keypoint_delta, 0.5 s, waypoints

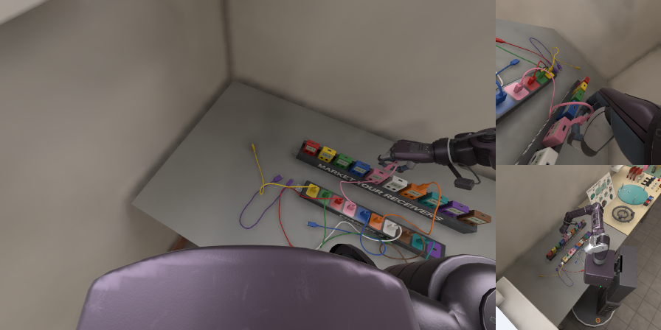R 400 514 255, -5 100 2, -88 -5 48, 3, tips 15 27 91, 15 48 93, 5 38 53, -8 37 47, -19 36 43. Base. Head 0 63. Camera 1432, 0 89 45, 100 0 0

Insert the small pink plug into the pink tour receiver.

R499508495501499507509500504t503521487i505481486m500500500r500500500l500500501 B500500500 E501500
